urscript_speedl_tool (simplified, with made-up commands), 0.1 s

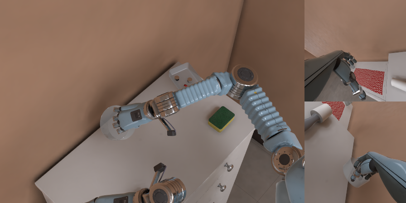R -56 1373 860, 15 85 51, -95 27 -16, 3, tips 16 75 125, 24 94 126, 6 94 126, -11 90 121, -28 95 106. L -109 1178 440, 0 100 0, 100 0 4, 108, tips 16 -23 126, 25 -155 127, 6 -155 127, -11 -156 122, -28 -156 103. Camera 1526, 1 82 57, 100 -2 0

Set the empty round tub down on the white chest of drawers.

right: speedl(in_tool([0.139, 0.211, -0.013, -0.64, 0.51, 0.16]), a=5)
right: rq_move(255)
right: set_thumb([0.000, 0.000, 0.000])
right: set_index([0.000, 0.000, 0.000])
right: set_middle([0.000, 0.000, 0.000])
right: set_ring([0.000, 0.000, 0.000])
right: set_little([0.000, 0.000, 0.000])
left: speedl(in_tool([0.000, 0.000, 0.000, 0.00, 0.00, 0.00]), a=5)
left: rq_move(0)
left: set_thumb([0.000, 0.000, 0.000])
left: set_index([0.000, 0.000, 0.000])
left: set_middle([0.000, 0.000, 0.000])
left: set_ring([0.000, 0.000, 0.000])
left: set_little([0.000, 0.000, 0.000])
